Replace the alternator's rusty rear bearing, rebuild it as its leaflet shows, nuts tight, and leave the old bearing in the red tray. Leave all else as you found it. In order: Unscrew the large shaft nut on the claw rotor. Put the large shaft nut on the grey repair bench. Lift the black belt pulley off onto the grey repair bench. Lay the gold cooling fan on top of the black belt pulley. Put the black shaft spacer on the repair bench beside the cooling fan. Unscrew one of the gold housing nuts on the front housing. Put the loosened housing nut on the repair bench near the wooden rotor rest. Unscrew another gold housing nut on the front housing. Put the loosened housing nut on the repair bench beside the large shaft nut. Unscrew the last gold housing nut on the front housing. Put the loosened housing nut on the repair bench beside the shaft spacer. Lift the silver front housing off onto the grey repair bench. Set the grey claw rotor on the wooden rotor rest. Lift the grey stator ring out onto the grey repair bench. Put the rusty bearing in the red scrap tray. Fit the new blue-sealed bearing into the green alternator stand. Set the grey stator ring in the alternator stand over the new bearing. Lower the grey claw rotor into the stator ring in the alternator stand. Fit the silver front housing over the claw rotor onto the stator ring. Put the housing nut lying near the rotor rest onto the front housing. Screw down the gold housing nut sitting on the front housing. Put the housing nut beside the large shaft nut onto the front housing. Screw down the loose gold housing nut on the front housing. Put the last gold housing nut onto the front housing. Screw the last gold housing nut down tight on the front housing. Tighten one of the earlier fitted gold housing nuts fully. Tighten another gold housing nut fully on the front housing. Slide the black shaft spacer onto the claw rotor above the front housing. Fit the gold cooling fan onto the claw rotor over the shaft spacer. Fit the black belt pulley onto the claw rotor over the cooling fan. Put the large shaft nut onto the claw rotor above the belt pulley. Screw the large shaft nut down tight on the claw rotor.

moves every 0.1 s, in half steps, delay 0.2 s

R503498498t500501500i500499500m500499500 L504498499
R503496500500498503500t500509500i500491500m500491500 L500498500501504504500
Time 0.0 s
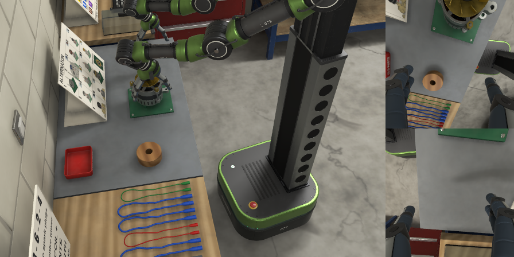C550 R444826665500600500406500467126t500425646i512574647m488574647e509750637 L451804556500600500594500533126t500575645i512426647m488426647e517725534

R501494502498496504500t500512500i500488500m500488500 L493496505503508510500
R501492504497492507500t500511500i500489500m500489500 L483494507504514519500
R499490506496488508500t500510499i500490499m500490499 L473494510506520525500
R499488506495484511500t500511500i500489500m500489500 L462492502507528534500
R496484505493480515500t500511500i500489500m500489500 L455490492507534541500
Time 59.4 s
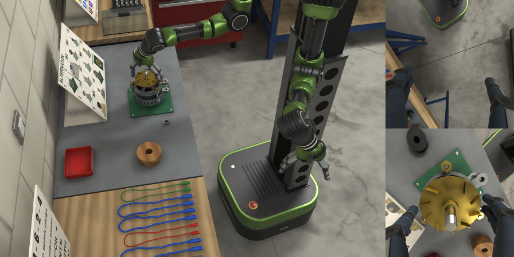C550 R441825600501600500593499464113t500435645i512565647m488565647e539761620 L584798450500600500596500471126t500575645i512426647m488426647e595761534

Rt500505500i500496499m500496499
Rt500505500i500496499
R501498502t500499500i500496500m500496500
Rt500499500i500499500m500495500
Rm500494500
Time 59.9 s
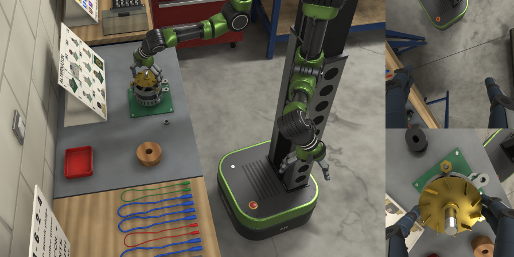C550 R441826600501600500593499464103t500439645i512560646m488560646e538761620 L584798450500600500596500471126t500575645i512426647m488426647e595761534

Rt500501500i500499500m500499500
Rt500506501i500496501m500499501
Rt500510501i500493501m500496501
Rt500510501i500493501m500493501
R503492500t500509501i500492501m500492501
R503482500
R503464500
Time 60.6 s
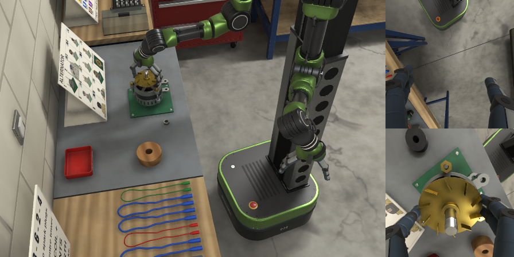C550 R441826600501600500593499464100t500441645i512559646m488558647e539761620 L584798450500600500596500471126t500575645i512426647m488426647e595761534

R503444500i500492501
R501426502
R502420503
R499428516500502500500
R498448536500504500500
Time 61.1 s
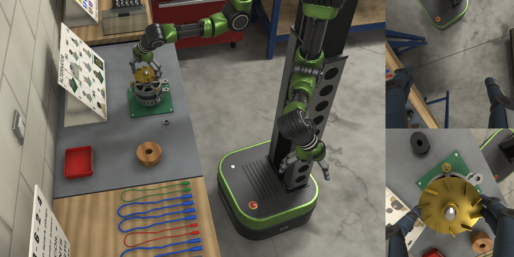C550 R441816600501600500593499464100t500441645i512558646m488558647e539761620 L584798450500600500596500471126t500575645i512426647m488426647e595761534

R495474562500506500500
R493502586500510500500
R491526602500512500500
R492546609500512500500
R492562606500512500500
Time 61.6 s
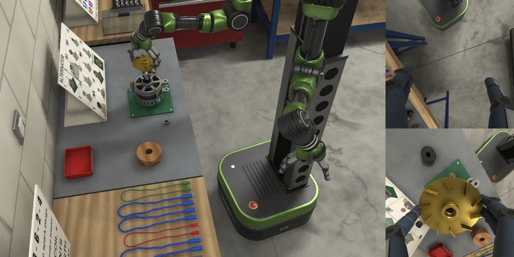C550 R440809611501600500592499460100t500441645i512558646m488558647e539761622 L584798450500600500596500471126t500575645i512426647m488426647e595761534

R491574602500512500500
R493584593501510502500
R494592585501510502500
R496600574501508502500
R497606561501508502500
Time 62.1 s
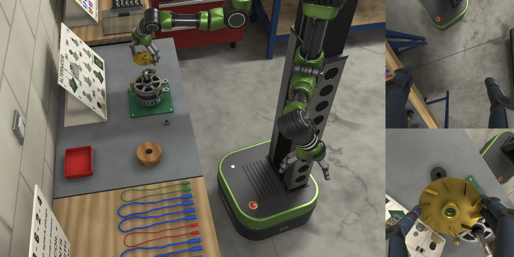C550 R437824632502600499588498452100t500441645i512558646m488558647e538761625 L584798450500600500596500471126t500575645i512426647m488426647e595761534

R498604546
R499596530
R499578516
R502558506
R503536500
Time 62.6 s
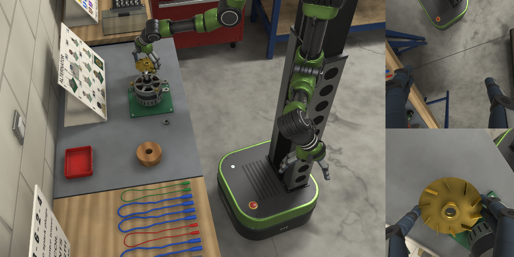C550 R436846643501600499586498449100t500441645i512558647m488558647e531759627 L584798450500600500596500471126t500575645i512426647m488426647e595761534

hold
R503504500500500500500
hold
hold
hold
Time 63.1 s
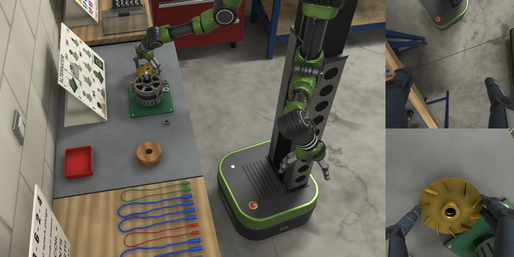C550 R436853644501600499586499448100t500441645i512558646m488558647e528759627 L584798450500600500596500471126t500575645i512426647m488426647e595761534

R500500500
R500504500
R501510502
R501514502
R501516502
R501514502t500506501i500494501m500494501
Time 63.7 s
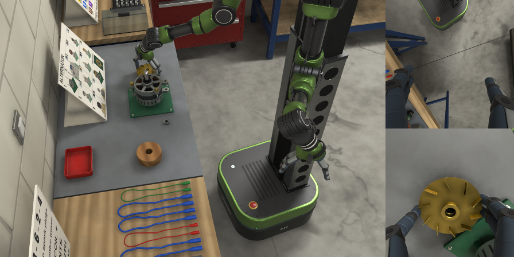C550 R436854644501600499586498448100t500441645i512558647m488558647e527758628 L584798450500600500596500471126t500575645i512426647m488426647e595761534

R503508500500502500500t500502500i500498500m500498500
Rt500499500i500501500m500501500
R502500499t500498500i500502500m500502500
Rt500497500i500504500m500504500
Rt500496500i500504500m500505500
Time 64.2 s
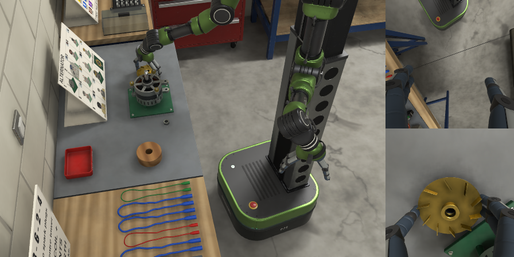C550 R436856644501600499585499448104t500439645i512560646m488559647e525758628 L584798450500600500596500471126t500575645i512426647m488426647e595761534

Rt500492500i500508500m500508500
Rt500494500i500506500
hold
R503494500
R503484500
R503470500t500507501i500494500m500495500
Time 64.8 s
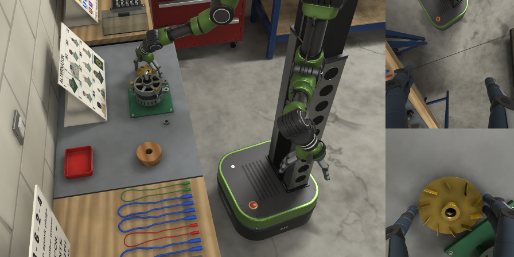C550 R436856644501600499585498448120t500431645i512568646m488568647e525758628 L584798450500600500596500471126t500575645i512426647m488426647e595761534

R502448499t500514501i500487500m500488500
R503430498i500488500m500488500
R503412490t500511500i500488500m500489500
R504402482t500511500i500488500m500488500
R504400470t500511500i500488500m500488500
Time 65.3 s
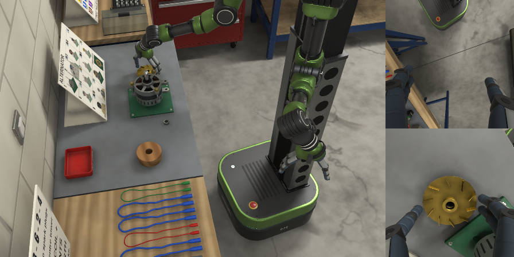C550 R436847644501600499585499448096t500443646i512556646m488557647e531760627 L584798450500600500596500471126t500575645i512426647m488426647e595761534

R507404461t500511500i500488500m500489500
R506408449t500511500i500488500m500488500
R509414440t500511500i500488500m500488500
R509420430499500498500t500512500i500488500m500488500
R510428424t500504500i500498500m500497500
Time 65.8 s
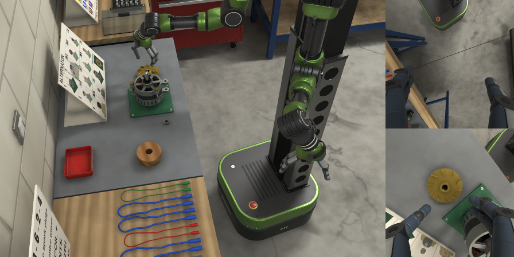C550 R437827636501600499585499448063t500459646i512539647m488540647e538761625 L584798450500600500596500471126t500575645i512426647m488426647e595761534

R510436417t500505499i500496500m500496500
R511442411499500498500t500505500i500496500m500496500
R511450409t500505500i500495500m500495500
R512458406498500497500t500502500i500498500m500498500
R511470409t500506498i500495499m500494499
